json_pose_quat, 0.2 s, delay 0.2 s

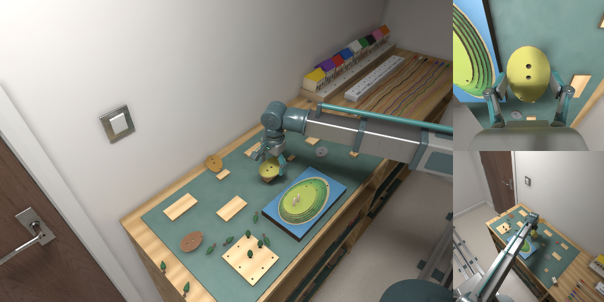R 712 244 918, 0 0 -100, 100 5 0, 75. Base. Camera 247 843 1696, 56 -47 -68, -69 -72 -7
{"arm": {"position": [0.712, 0.244, 0.918], "rotation": [0.002, 0.687, 0.726, 0.000], "gripper": 0.075}, "base": [0.000, 0.000, 0.000]}

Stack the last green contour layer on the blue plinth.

{"arm": {"position": [0.608, 0.274, 0.961], "rotation": [0.001, 0.688, 0.726, -0.001], "gripper": 0.065}}
